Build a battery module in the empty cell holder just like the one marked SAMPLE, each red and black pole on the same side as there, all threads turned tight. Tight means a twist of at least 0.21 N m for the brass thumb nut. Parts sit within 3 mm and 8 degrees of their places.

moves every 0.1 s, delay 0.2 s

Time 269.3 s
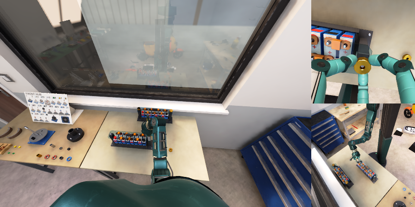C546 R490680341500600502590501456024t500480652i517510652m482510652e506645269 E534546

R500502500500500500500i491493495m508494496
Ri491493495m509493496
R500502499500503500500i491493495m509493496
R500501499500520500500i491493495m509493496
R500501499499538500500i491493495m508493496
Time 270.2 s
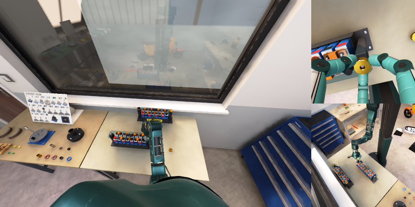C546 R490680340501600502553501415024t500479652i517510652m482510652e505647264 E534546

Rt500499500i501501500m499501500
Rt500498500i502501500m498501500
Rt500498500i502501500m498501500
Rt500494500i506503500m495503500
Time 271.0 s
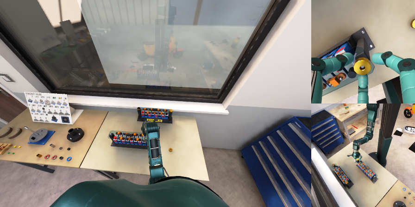C546 R490680340502600503539502408038t500472652i523514652m476514652e504648262 E534546

R500501500498484501500
R500502500497468501500
R500501501498461501500
R500500501499460501500
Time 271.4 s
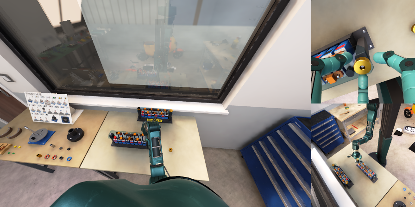C546 R490681340501600501554500416041t500471652i525514652m475514652e504647263 E534546

R500500501499460500500
R500500500500461500500
R501500500500460501500
R501500500500463501500
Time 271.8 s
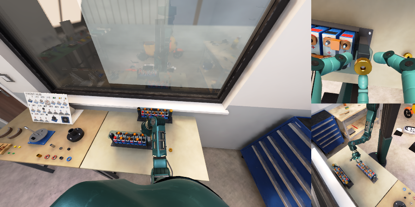C546 R489681340501600500593499462041t500471652i525515652m475514652e506645270 E534546

R500499501500478500500
R500499501499492500500
hold
R500500500
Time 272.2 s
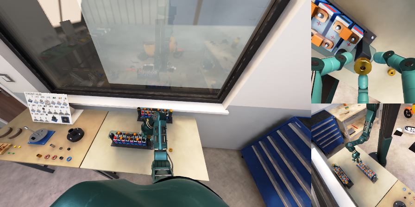C546 R490681340500600500600500504041t500471652i525515652m475514652e507642277 E534546

hold
R496500505
R493500509501501500500
R491500506
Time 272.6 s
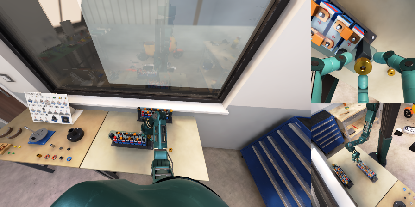C546 R489681341500600499600500505041t500471652i525515652m475514652e507641278 E534546

R490500500
R489499500m502499500
R489500501m504498499
R490500504m505497499
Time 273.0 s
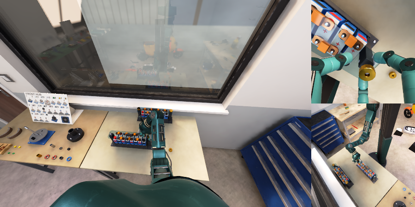C546 R485681342500600500600500504044t500471652i525515652m471517653e505641280 E534546

R491500507m506497499
R493500510m506497499
R496500511
R500500512m506496498
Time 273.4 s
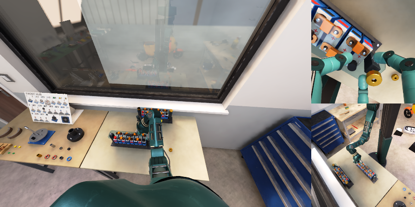C546 R482681344500600500600500504044t500471652i525515652m472516653e504640281 E534546

R503500513
R507500514m506497498
R510500512
R513501509m499501501
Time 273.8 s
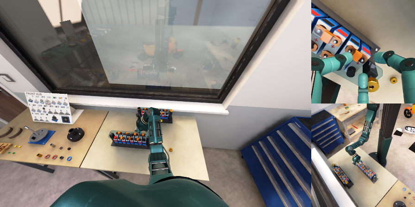C546 R481680349500600500600500503040t500471652i525515652m477513651e504638285 E534546

R514502504m496502502
R514502500m494503502
R513502496m492505503
R511502493m490506503
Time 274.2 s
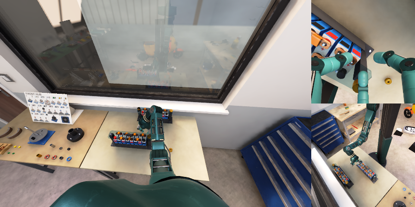C546 R485680352500600500600500504036t500471652i525515652m482510650e505636287 E534546

R510502490m489506504
R507502487m488507504
R504502485m488507503
R500501485m490506502
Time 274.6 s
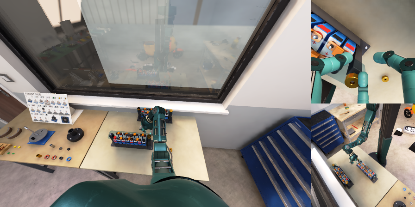C546 R489680349500600501600500504039t500471652i525515652m478512652e506637286 E534546

R496501486
R494501489
R493500492m503498499
R492500494m506496498
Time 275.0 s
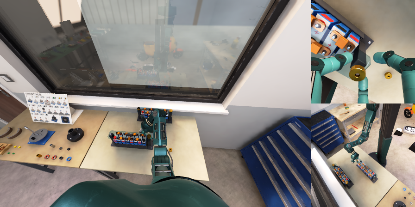C546 R489681345500600500600500504047t500471652i525515652m468519654e507639282 E534546

R492500496
R491501499m505497499
R490500501m505497499
R490500504
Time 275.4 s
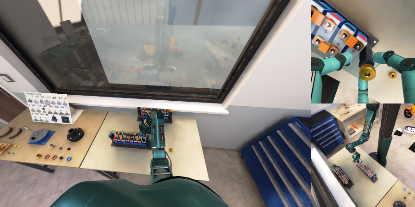C546 R485681342500600500600500504045t500471652i525515652m471517653e505641279 E534546

R491500507m506496499
R493500510m506497499
R496500511
R500500512m506496498
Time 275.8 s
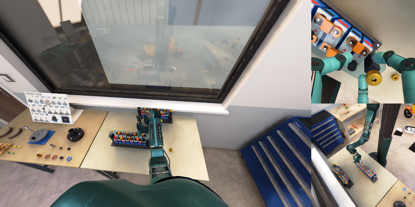C546 R482681344500600500600500504044t500471652i525515652m472516653e504640281 E534546

R503499513
R507500513
R510501511
R512501508m499501501
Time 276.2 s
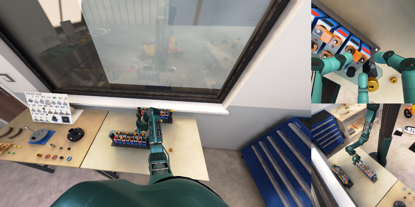C546 R481680349500600500600500503039t500471652i525515652m478513651e504638285 E534546

R513501504m497502501
R514502500m494503502
R513502496m492504503
R511502493m491505503
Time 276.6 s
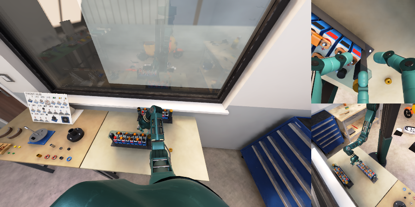C546 R485680352500600500600500504036t500471652i525515652m482511650e505636287 E534546

R510502490m489506504
R507502487m488507504
R504502485m487507504
R500502485m489506503
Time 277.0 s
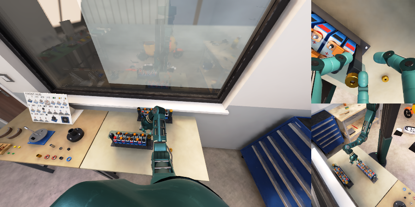C546 R489680349500600501600500504038t500471652i525515652m480512651e506637286 E534546

R496501486m492505501
R493500488
R493500492m502499499
R493501494m506497498
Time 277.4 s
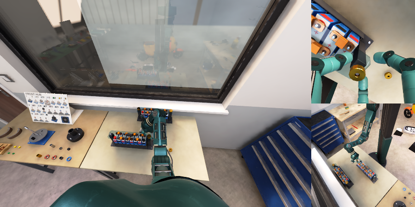C546 R489680345500600501600500504047t500471652i525515652m468519654e507639282 E534546

R492501497m507496498
R491500499m505497499
R490500501m505497499
R490500504
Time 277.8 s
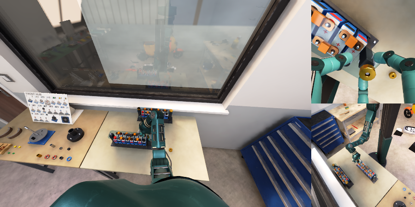C546 R485681342500600500600500504045t500471652i525515652m471517653e505641279 E534546

R491500507m506496499
R493500510m506496499
R496500511
R499500512m506496498
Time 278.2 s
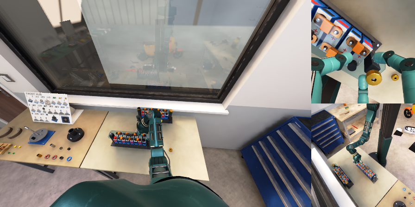C546 R482681344500600500600500504044t500471652i525515652m472516653e504640281 E534546

R503499513
R507500513
R511500513
R514501509m499501501
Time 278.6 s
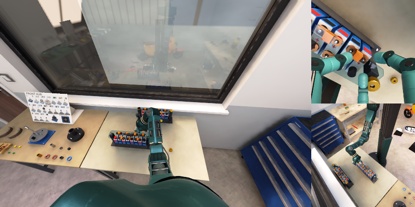C546 R481680349500600500600500503039t500471652i525515652m478513651e504638285 E534546

R515502504m496502502
R514502500m494503502
R513502496m492505503
R511502493m490506503
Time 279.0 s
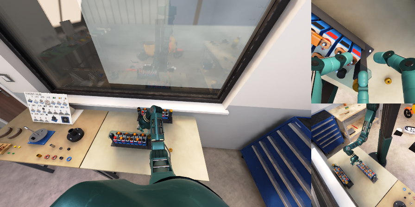C546 R484680351500600500600500503036t500471652i525515652m482510650e505636287 E534546

R510502490m489507504
R507502487m487507504
R504502485m486508504
R501502485m487507503
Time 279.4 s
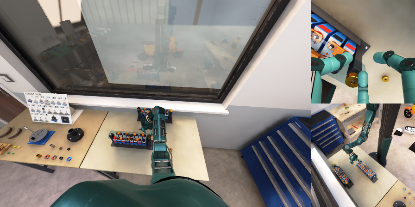C546 R489680350500600501600500504037t500471652i525515652m480511650e506637286 E534546

R497502485m490506502
R493501488m495503501
R494500491m503498499
R500500491m507496498
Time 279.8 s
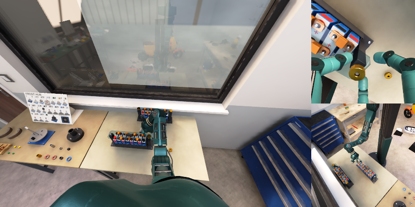C546 R489681345500600500600500504047t500471652i525515652m467519654e507639282 E534546

R506500490
R506501492
Rm502499500
hold
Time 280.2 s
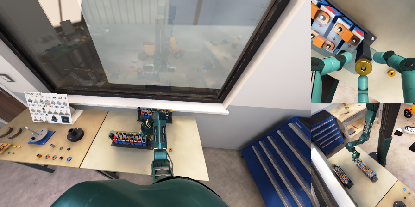C546 R489681340500600500600500504043t500471652i525515652m473516652e507641278 E534546

hold
hold
hold
R497499506
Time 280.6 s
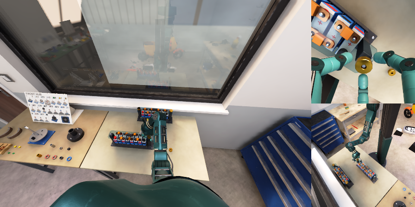C546 R490681340500600500600500504042t500471652i525515652m474515652e507642277 E534546

R493499511500499499500
R490500507
R489500501500500500500
R489500500m504498499
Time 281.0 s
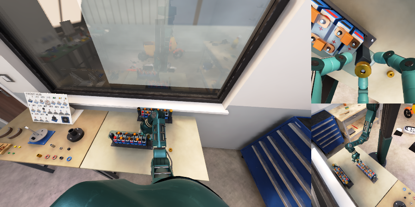C546 R487680343501600500600499505044t500471652i525515652m471516653e506640280 E534546

R490500501m505497498
R490500504m507496498
R491500507
R493500510m508495498
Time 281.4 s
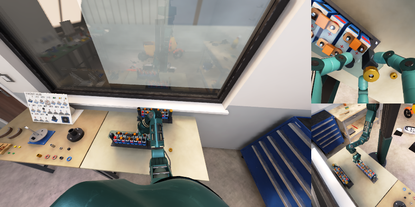C546 R483681343501600500600499504045t500471652i525515652m470517653e504640280 E534546

R495500512
R498500513m509495497
R503500514m507496498
R507500513
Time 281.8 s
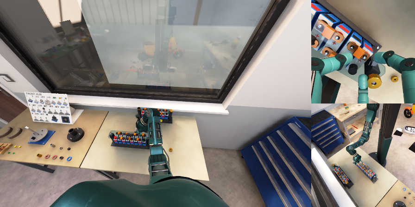C546 R481681346500600500600500504043t500471652i525515652m473516653e503639283 E534546

R510500511m501499500
R512501507m498501501
R513501504m496502502
R514501501m494504502
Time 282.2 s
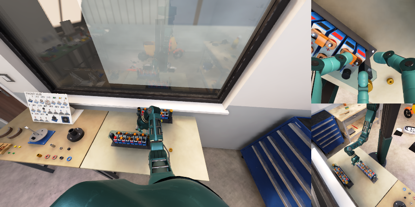C546 R482680351500600500600500504036t500471652i525515652m482511650e504636287 E534546

R513502497m492504503
R511502493m491505503
R510502490m490506503
R507502488m488507503
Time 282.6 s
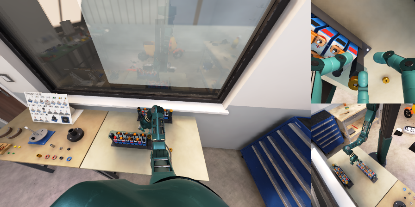C546 R487680351500600500600500504037t500471652i525515652m481511650e506636288 E534546

R504502486m487507504
R500501486m489506503
R496501486m491505502
R494501488
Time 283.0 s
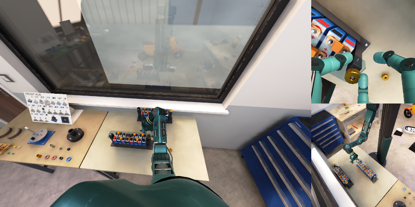C546 R490680347500600500600500505043t500471652i525515652m473515653e506638284 E534546

R493500492m501500500
R492500495m505497499
R491501496m507496498
R491500499m507496498
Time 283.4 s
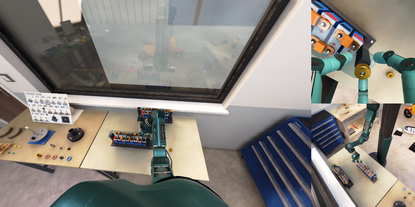C546 R488680344501600500600499505047t500471652i525515652m468519654e506640281 E534546

R490500501m506496498
R489500503m507496498
R489500507
R492499511m507496498
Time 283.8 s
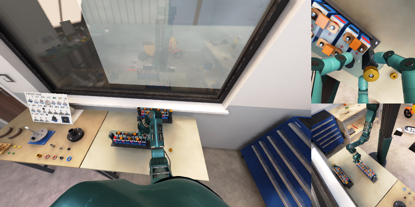C546 R483681343501600500600499504045t500471652i525515652m470517653e504640280 E534546

R495500512m505497499
R499500512
R502500513
R507500513
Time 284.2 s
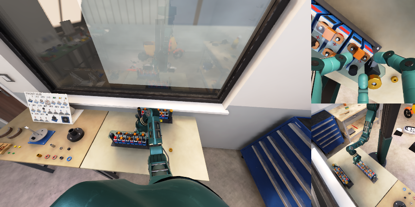C546 R480681347501600500600499504041t500471652i525515652m476514652e503639283 E534546

R510500512
R513501508m498501501
R514501504m496502501
R514501500m495503502
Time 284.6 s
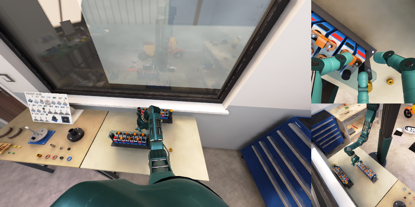C546 R482680352501600500600499504038t500471652i525515652m480512651e504636288 E534546

R513501496m494503502
R511501493m493504502
R509501490m492505503
R505500488m492504502
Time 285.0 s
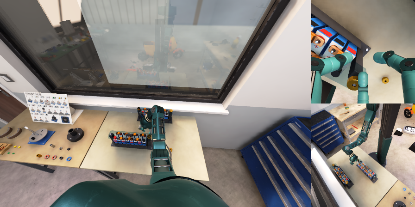C546 R487680352500600500600500504038t500471652i525515652m480512651e506636288 E534546

R502500487m492504502
R499500487
R496500488
R493500490
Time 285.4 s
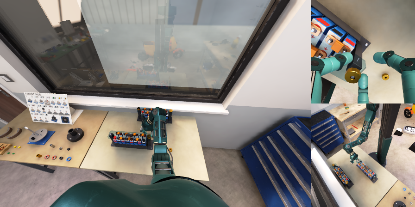C546 R490680347500600500600500505043t500471652i525515652m473516653e506638284 E534546

R491500492
R491500494m502499500
R491500497m503498499
R491500500m504497499
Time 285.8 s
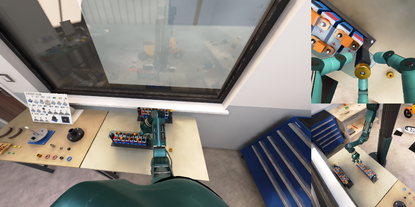C546 R487681343501600500600499505046t500471652i525515652m469518654e506640281 E534546

R490500501m505497499
R489500503m506497498
R490500506m507496498
R492500510m507496498
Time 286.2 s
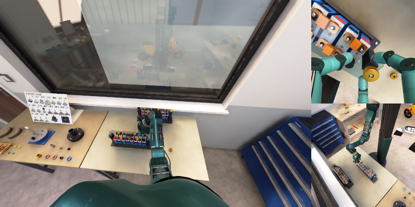C546 R483681343501600500600499504046t500471652i525515652m470518654e504640280 E534546

R495500512m505497499
R499500513m505497499
R502499513
R506500513
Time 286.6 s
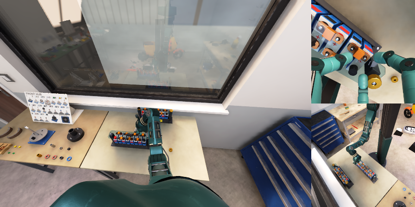C546 R480681347501600500600499504042t500471652i525515652m474515652e503639283 E534546

R510501511
R513501508m499501500
R514501505m497502501
R514501500m495503501
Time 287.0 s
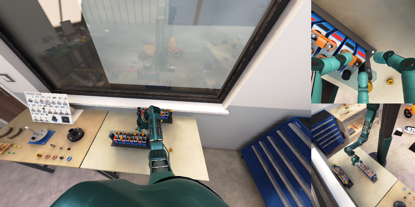C546 R482680352500600500600500504038t500471652i525515652m480512651e504636288 E534546

R513500496
R511501492m494504502
R509501490m493504502
R505500489m492504502
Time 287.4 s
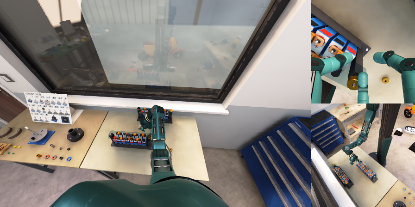C546 R488680351500600500600500504039t500471652i525515652m479512651e506636288 E534546

R502500488m492505502
R499500487m493504502
R496500487m494503502
R493500489
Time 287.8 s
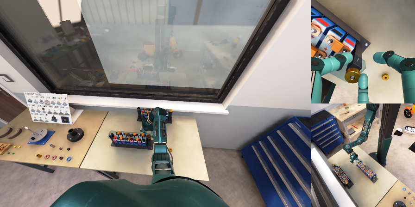C546 R490680347500600500600500505042t500471652i525515652m474515652e507638284 E534546

R492500492
R498500491m503498499
R505500490m505497499
R506500493
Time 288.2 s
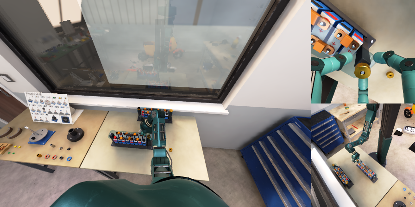C546 R488681343501600500600499505046t500471652i525515652m469518654e506640281 E534546

hold
hold
hold
hold
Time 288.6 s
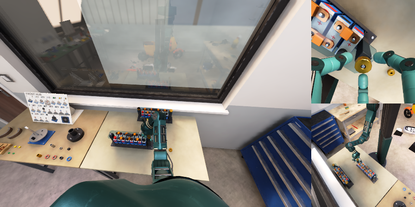C546 R489681340500600500600500504042t500471652i525515652m474515653e506642278 E534546

hold
Rt500505500i496497500m506497499
R501500500500501500500t500510500i491495500m510494499
R501500500500508500500t500511500i490494500m511494499
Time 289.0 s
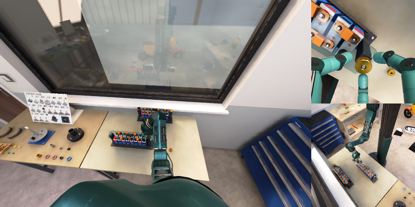C546 R489681340500600500600500504042t500471652i525514652m474515653e507641278 E534546

R500500500500516500500t500501500i497498499m503498499
R500500500500519500500t500508496i488493494m512493494
R499500500500520500500t500516491i480489487m521488487
R499499500500520500500t500520490i477487485m525486484
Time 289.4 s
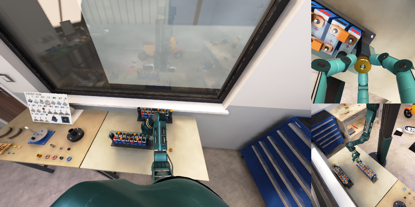C546 R490681341500600500599499488026t500478652i518510652m481511652e507642276 E534546

R499499500500519500500t500520490i477487485m525485484
R499499500501519500500t500522488i474485482m527484481
R499499500501519500500t500519490i478487486m524485484
R499499501501520500500t500522488i475485483m527484481
